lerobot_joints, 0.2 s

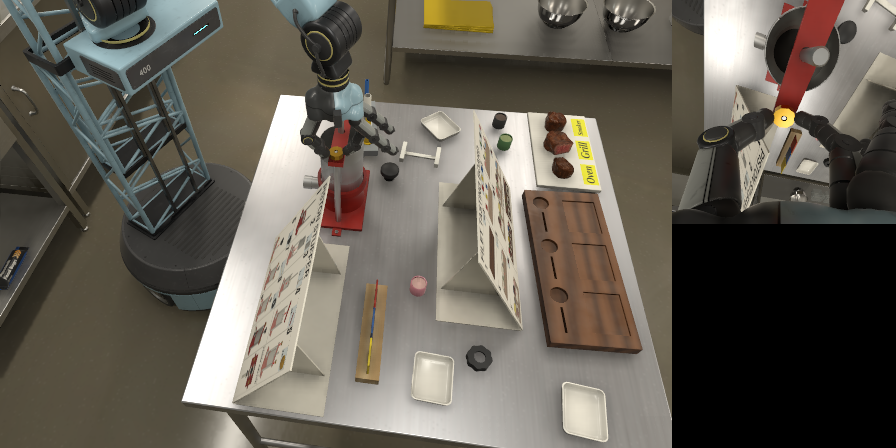R joints 7 31 6 104 -4 44 -38, 710 -18 274, 0 0 -100, 77 64 0, 26, tips 0 -26 176, 30 124 157, 0 24 177, -30 120 161. Torso joints 566. Base. Camera 1127 -637 1024, -33 48 -81, 84 54 -2
{"j1.pos": 6.5, "j2.pos": 31.5, "j3.pos": 6.2, "j4.pos": 104.2, "j5.pos": -4.2, "j6.pos": 44.5, "j7.pos": -37.8, "grip.pos": 17, "thumb_x.pos": 0.0, "thumb_y.pos": -25.6, "thumb_z.pos": 175.7, "index_x.pos": 30.3, "index_y.pos": 123.8, "index_z.pos": 157.5, "middle_x.pos": 0.0, "middle_y.pos": 23.9, "middle_z.pos": 177.0, "ring_x.pos": -30.3, "ring_y.pos": 120.0, "ring_z.pos": 161.2, "t1.pos": 566.2, "forward.pos": 0.0, "left.pos": 0.0, "turn_left.pos": 0.0}

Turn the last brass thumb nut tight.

{"j1.pos": 6.5, "j2.pos": 31.5, "j3.pos": 6.2, "j4.pos": 104.2, "j5.pos": -4.2, "j6.pos": 44.4, "j7.pos": -37.8, "grip.pos": 5, "thumb_x.pos": 0.0, "thumb_y.pos": 0.4, "thumb_z.pos": 163.7, "index_x.pos": 30.3, "index_y.pos": 117.1, "index_z.pos": 163.1, "middle_x.pos": 0.0, "middle_y.pos": -13.1, "middle_z.pos": 159.0, "ring_x.pos": -30.3, "ring_y.pos": 115.0, "ring_z.pos": 165.2, "t1.pos": 566.3, "forward.pos": 0.1, "left.pos": 0.0, "turn_left.pos": 0.0}
